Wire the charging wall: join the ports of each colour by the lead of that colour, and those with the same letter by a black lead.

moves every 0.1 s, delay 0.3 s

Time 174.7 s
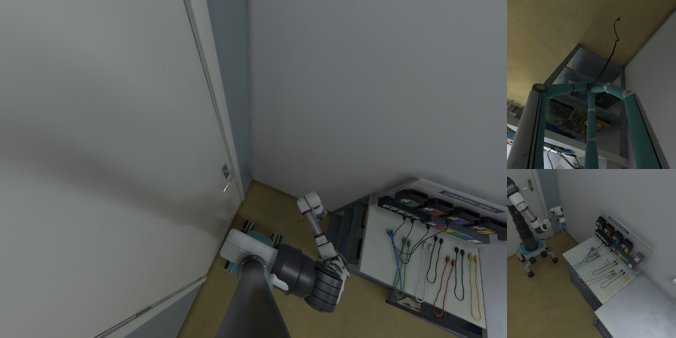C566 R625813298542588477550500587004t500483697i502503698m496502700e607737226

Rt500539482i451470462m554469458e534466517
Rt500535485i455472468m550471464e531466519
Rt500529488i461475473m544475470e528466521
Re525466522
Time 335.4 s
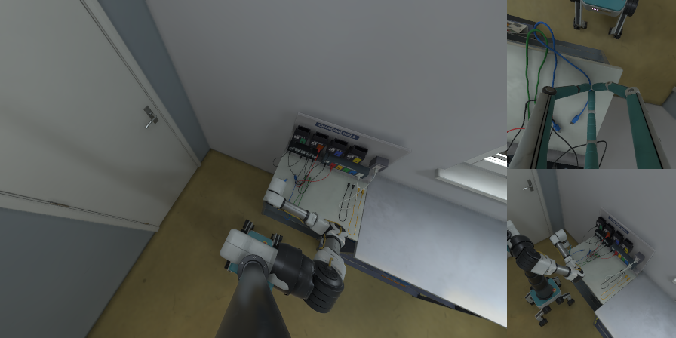C566 R544780328509599511426499568003t500492700i507504699m493504699e606727264

R527499537516498486500
R528501538516499486500
R527504538515499487500
R522514535511499490500
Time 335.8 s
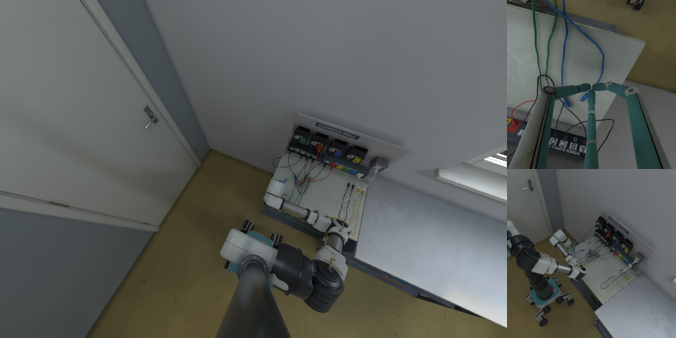C566 R553777340524593528425499566003t500492700i507504699m493504699e609722267

R515523532507499494500e499497506
R504523525
R494516518
R491507510
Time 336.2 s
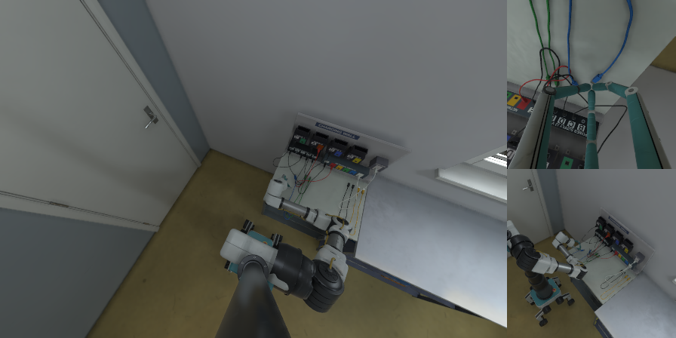C566 R564781355537583543424500565003t500492700i507504699m493504699e609720270

hold
hold
hold
Rt500486499i498499500m501499500
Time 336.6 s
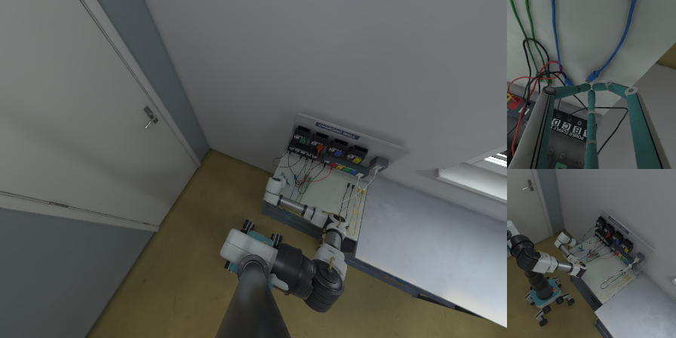C566 R562785360537582544424500565003t500492700i507504699m493504699e607721272

Rt500485499
Rt500485500i499499500
hold
hold
hold
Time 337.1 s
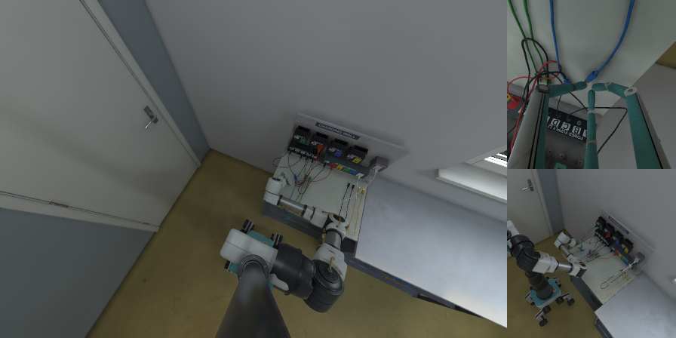C566 R562785360537582544424499565010t500480699i506504699m494504699e607721272

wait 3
R498504502500505500500
R497509504500509500500
R496515505500511500500
R497517503500509499500
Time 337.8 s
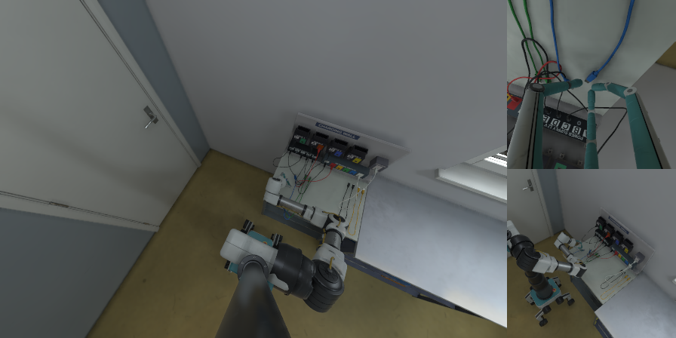C566 R562785360537582544424499565014t500473700i506503699m494503699e607721272

R498517502
R499515500
hold
R499504499
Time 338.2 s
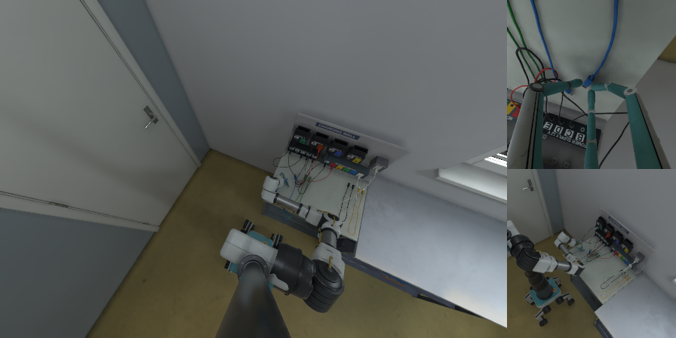C566 R562790361542582539432500573014t500473700i506503699m494503699e601723274

hold
Ri500500501
hold
Ri501501501
Rt500505500i497498500m504498500
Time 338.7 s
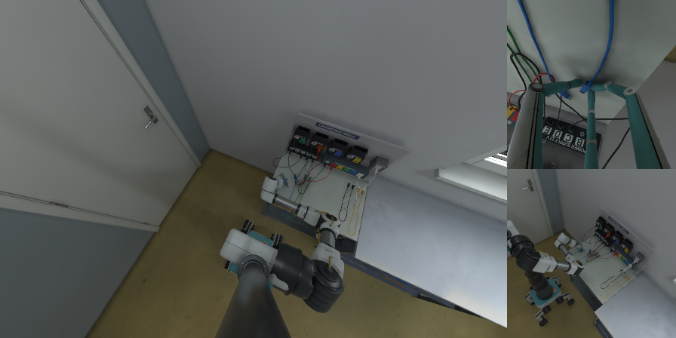C566 R562793361542582539432500574014t500473700i505503699m493503699e599725274

hold
Rt500505500m504498500
Rt500505500
Rt500518494i478488489m523488489
Rt500535485i458476472m543476472
Rt500538482i453473466m547474466
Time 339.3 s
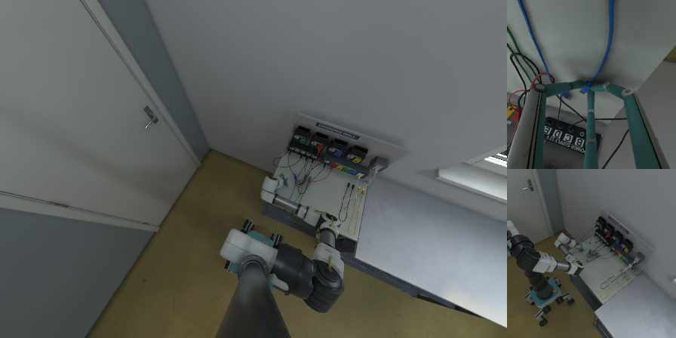C566 R562794361542582539432500574009t500478700i504502700m494502700e599725274

Rt500531486i459475471m543476471
Rt500530487
hold
Ri459475472
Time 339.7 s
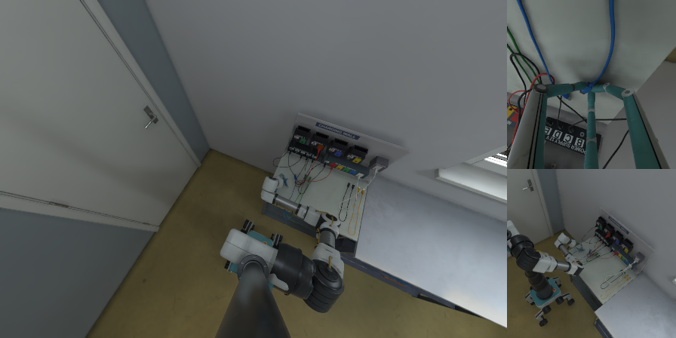C566 R562794361542582539432500574004t500484697i502503699m495503700e599725274

hold
R499495500
R499488500
R499482500
R499481499
R499485499
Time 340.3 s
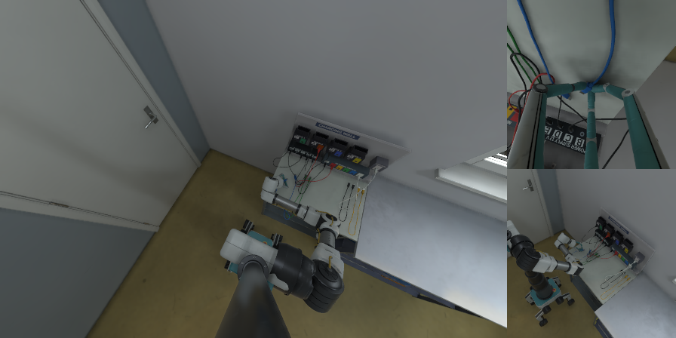C566 R562792361542582539432500574004t500483697i502503699m495502700e600724274

hold
hold
hold
hold
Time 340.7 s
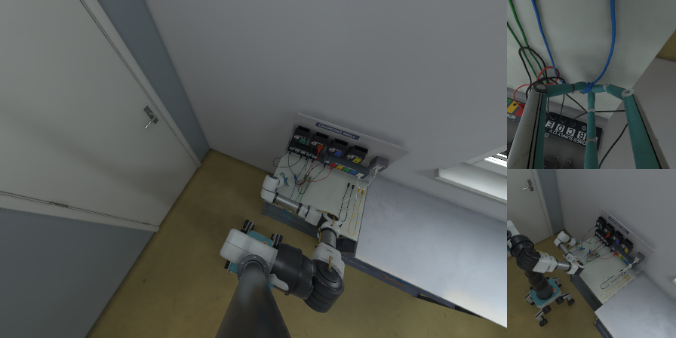C566 R562788361542582539432500574004t500483697i502503699m495502700e600723274

R494488493
R490476487501498500500e507496499
R491460479501495500500e515492497
R498451477501493500500e524487494
R518451483501492500500
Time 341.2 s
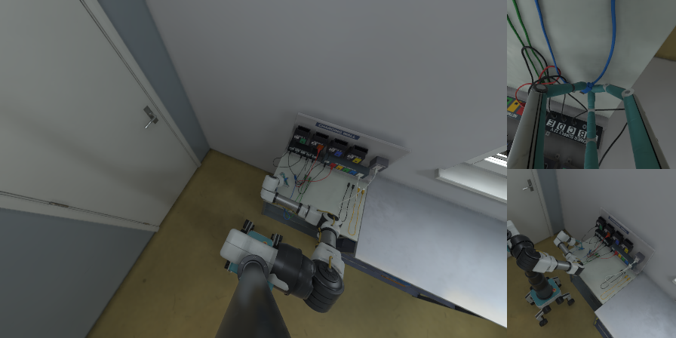C566 R561784359542582539432499573004t500483697i502503699m495502700e601723274

R537456492501491500500t500534485i455472466m547473466
R552461500501490500500t500539482i450469461m552470460
R557464504501490500500t500532486i457473469m545474468
R559465505501490501500t500529488i460475472m542476471
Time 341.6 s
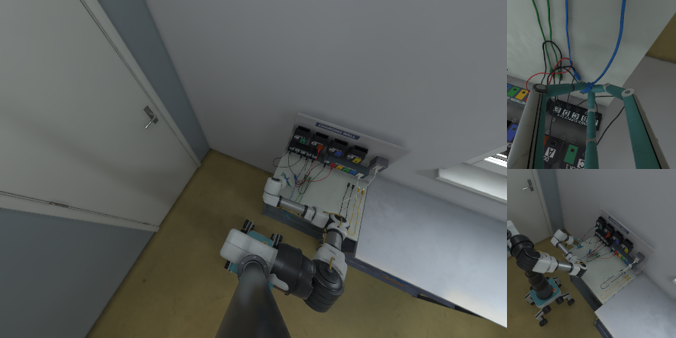C566 R563770354538581544426498568004t500483697i502503699m495502700e608720272

R558465506501490501500
R559464506501489500500e546458463
R558465505501489500500
R559464505501489500500
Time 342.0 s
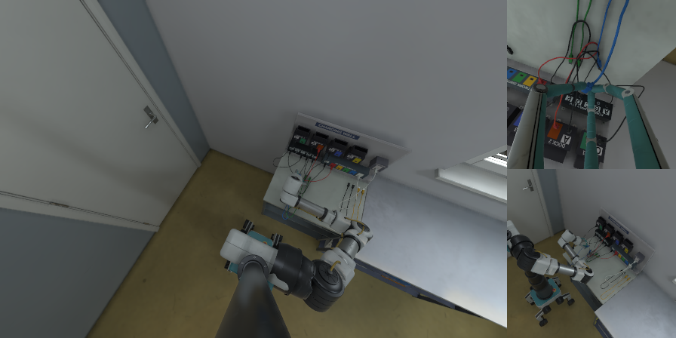C566 R582758356532581549419497558004t500483697i502503699m495502700e625709263

R558465505501490501500
R559464505501490500500
R559465506502490500500
R560468508502490500500
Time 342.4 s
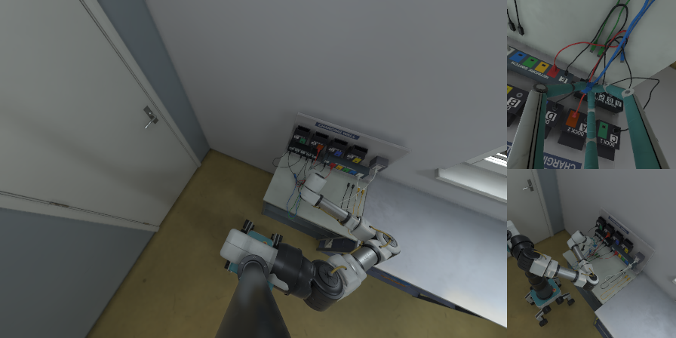C566 R602747358525581554412496547004t500483697i502503699m495502700e639696250

R558476512502490501500t500530488
R549496520501492501500
R536516527501495500500
R520527527
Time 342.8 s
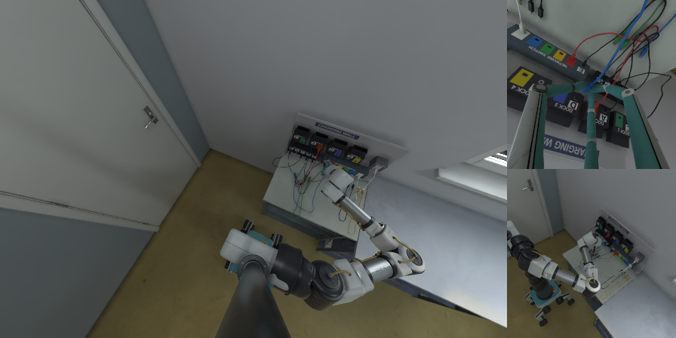C566 R622736361518580557407495536004t500483697i502503699m495502700e646683238

R510525522t500532486i457473469m545474469
R504515512t500531487i458474470m544475470
Rt500530488i459475472m542476472
hold
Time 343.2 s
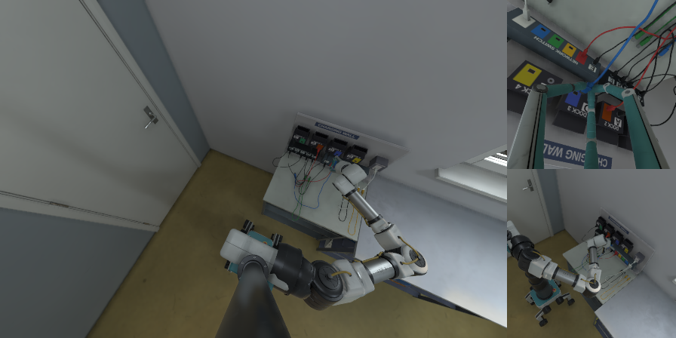C566 R633740369514580559405494530004t500483697i502503699m495502700e646682237

hold
hold
R503498510499499500500e500494510
R507498520498499500500e497496520
R510497525498499500500e496496524
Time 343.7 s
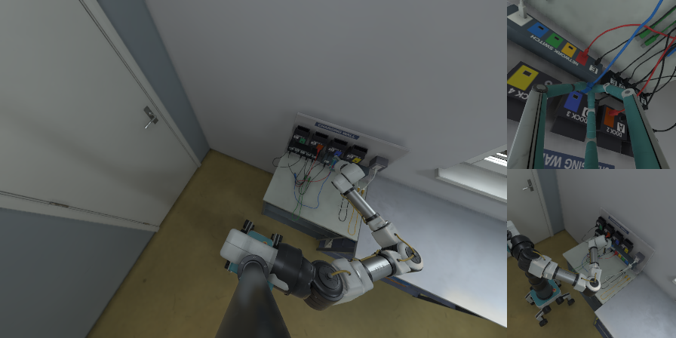C566 R635743372514579559405494531004t500483697i502503699m495502700e646684240

R508499522498499500500
R507498517
R505498512
R502498508
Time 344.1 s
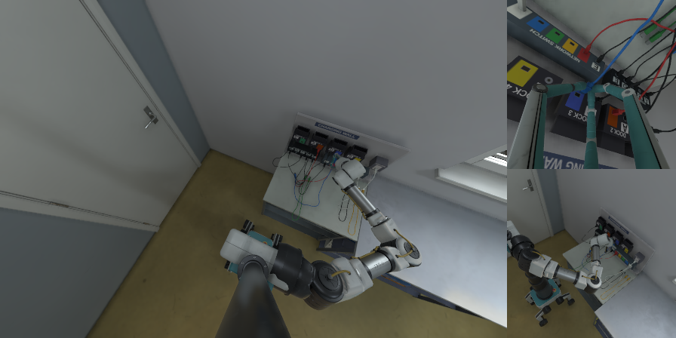C566 R637743377513580558405495530004t500483697i502503699m495502700e645683245

R501498504500500500500
Rt500534485i454472466m547473466
Rt500539482i450469460m552470460
Rt500543479i446467455m556468455
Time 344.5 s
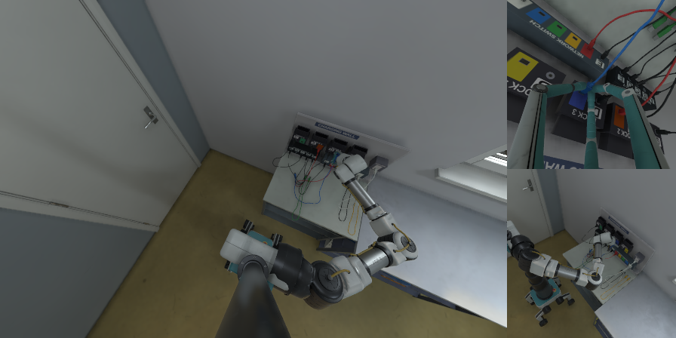C566 R639743381513581557404495529004t500483697i502503699m495502700e644682250

hold
Rt500542479
Rm556468454
R500497503501500502500
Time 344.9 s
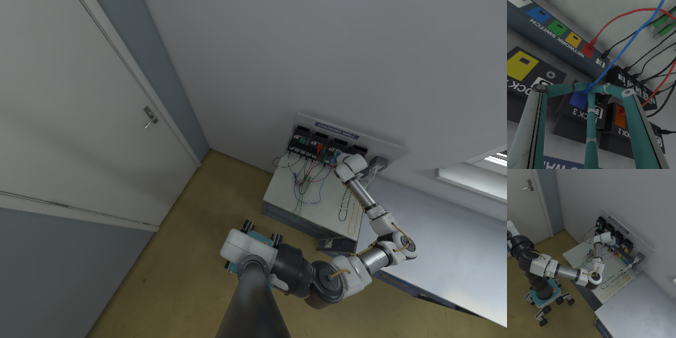C566 R639743382513581557404494529003t500484697i501503699m495502700e644682250

R502497505502500503500
R504496507503500504500
R504497508503500504500
R504497508502500503500
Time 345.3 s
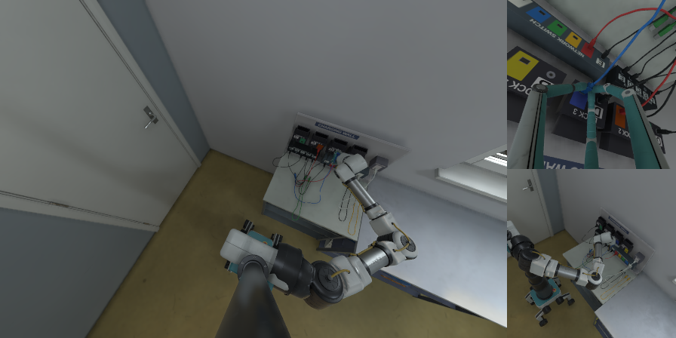C566 R639743382512581557405494529003t500484696i501503699m496503700e644682250

Rt500540481
hold
hold
R500497504
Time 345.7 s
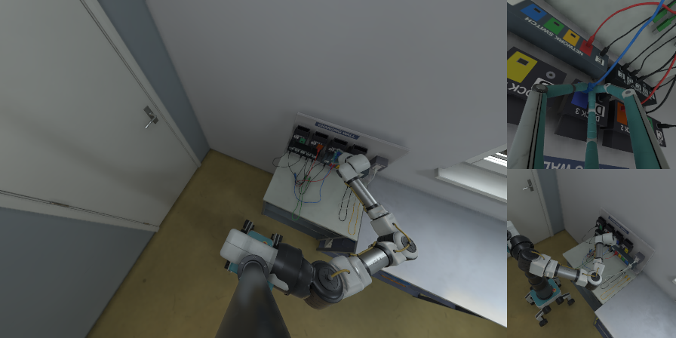C565 R640743384508580559405488529003t500486696i502504699m496504700e644682251

hold
hold
R501498505501500500500
R502498506
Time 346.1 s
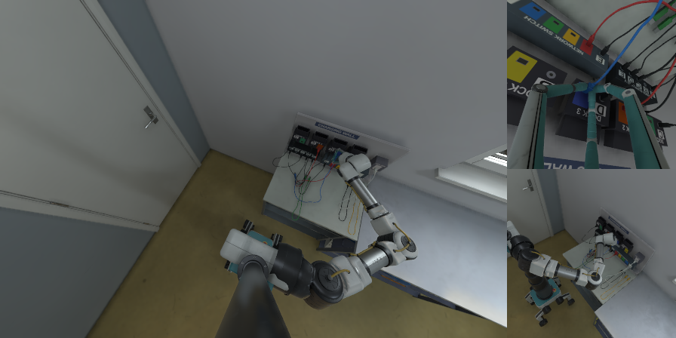C565 R641743384508580559405488529003t500485696i502504699m496503700e644682251

R503498507
R503498509501500500500
R503498509t500540480
hold
R501499505m554466455
R499499502
